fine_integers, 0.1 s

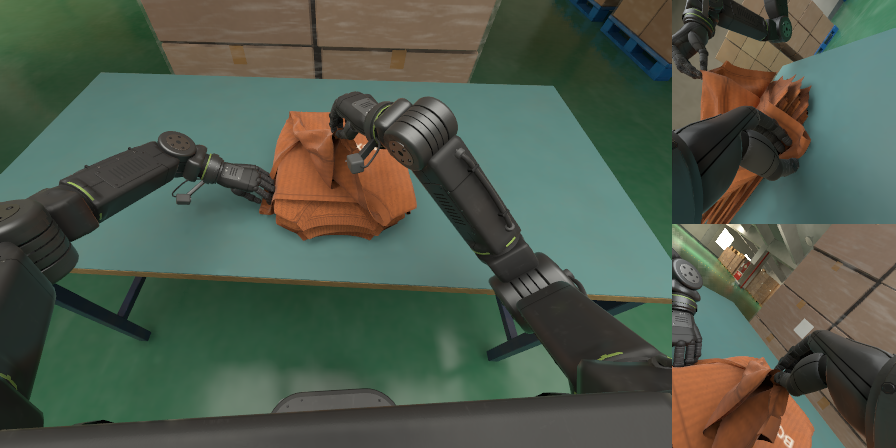R 568 -32 207, 44 24 -87, 76 41 50, 0, tips 13 38 102, 17 47 105, 4 46 105, -11 40 102, -23 43 92. L 573 146 18, 13 -34 -93, 22 92 -31, 18, tips 13 -24 104, 18 -55 106, 3 -54 105, -11 -53 102, -24 -54 92. Base. Head -3 55. Camera 126 -3 549, 57 -3 -82, -5 -100 0
56836,-3177,20686,14360,24120,6500,0,1287,3781,10245,1742,4745,10548,350,4622,10480,-1063,4038,10220,-2261,4261,9212,57304,14565,1756,2983,29161,-4996,1768,1280,-2414,10420,1785,-5483,10553,326,-5402,10537,-1089,-5344,10178,-2364,-5434,9179,0,0,0,-523,9613

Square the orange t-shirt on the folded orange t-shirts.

56827,-3160,20697,14354,24122,6499,0,1734,6746,8339,1647,2720,9533,422,3714,10044,-1063,4079,10220,-2266,4256,9212,57306,14325,1567,2981,29172,-4954,1040,1278,-2712,10419,1785,-4928,10543,326,-4897,10529,-1089,-4960,10178,-2264,-4987,9179,5,-1,1,-520,9595
